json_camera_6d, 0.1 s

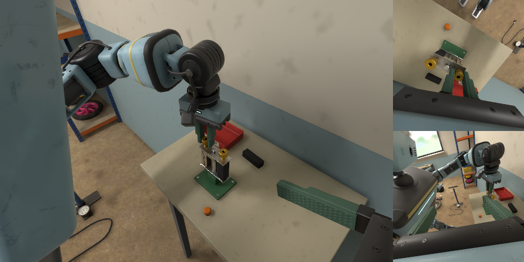R 60 98 209, -66 -20 73, 71 -51 49, 110. L 25 22 556, 7 74 67, -82 -34 46, 20. Base. Camera 541, -7 -74 -67
{"right": {"position": [0.060, 0.098, 0.209], "rotation": [-0.266, -0.838, -0.477, 0.706, -0.506, 0.495], "gripper": 0.110}, "left": {"position": [0.025, 0.022, 0.556], "rotation": [-0.567, 0.582, -0.583, -0.821, -0.339, 0.459], "gripper": 0.020}, "base": [0.000, 0.000, 0.000]}

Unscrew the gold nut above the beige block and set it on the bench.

{"right": {"position": [0.060, 0.098, 0.209], "rotation": [-0.267, -0.838, -0.477, 0.706, -0.507, 0.495], "gripper": 0.110}, "left": {"position": [0.025, 0.022, 0.556], "rotation": [-0.138, 0.671, -0.729, -0.988, -0.037, 0.153], "gripper": 0.000}, "base": [0.000, 0.000, 0.000]}
